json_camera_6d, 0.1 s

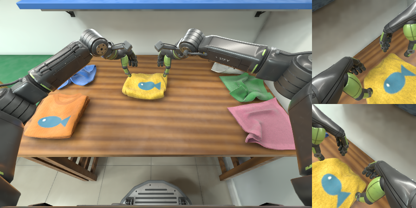R 31 -165 631, -21 58 79, -28 -81 52, 56, tips 15 11 124, 21 82 125, 4 82 125, -13 83 122, -28 84 109. L -113 -165 631, 21 58 79, -27 81 -52, 55, tips 15 -12 124, 21 -82 125, 4 -82 125, -13 -82 121, -28 -84 109. Base. Head 0 52. Camera 488, 0 -62 -78
{"right": {"position": [0.031, -0.165, 0.631], "rotation": [-0.937, 0.111, -0.331, -0.280, -0.806, 0.522], "gripper": 0.056, "thumb": [0.015, 0.011, 0.124], "index": [0.021, 0.082, 0.125], "middle": [0.004, 0.082, 0.125], "ring": [-0.013, 0.083, 0.122], "little": [-0.028, 0.084, 0.109]}, "left": {"position": [-0.113, -0.165, 0.631], "rotation": [0.939, 0.101, -0.329, -0.270, 0.808, -0.524], "gripper": 0.055, "thumb": [0.015, -0.012, 0.124], "index": [0.021, -0.082, 0.125], "middle": [0.004, -0.082, 0.125], "ring": [-0.013, -0.082, 0.121], "little": [-0.028, -0.084, 0.109]}, "base": [0.000, 0.000, 0.000], "head": [-0.001, 0.899]}

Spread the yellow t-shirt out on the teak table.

{"right": {"position": [0.031, -0.178, 0.647], "rotation": [-0.953, 0.078, -0.291, -0.240, -0.781, 0.577], "gripper": 0.056, "thumb": [0.015, 0.011, 0.124], "index": [0.021, 0.082, 0.125], "middle": [0.004, 0.082, 0.125], "ring": [-0.013, 0.083, 0.122], "little": [-0.028, 0.085, 0.109]}, "left": {"position": [-0.111, -0.178, 0.647], "rotation": [0.957, 0.060, -0.283, -0.221, 0.784, -0.580], "gripper": 0.056, "thumb": [0.015, -0.012, 0.124], "index": [0.021, -0.082, 0.125], "middle": [0.004, -0.083, 0.125], "ring": [-0.013, -0.083, 0.121], "little": [-0.028, -0.085, 0.109]}, "base": [0.000, 0.000, 0.000], "head": [0.001, 0.899]}
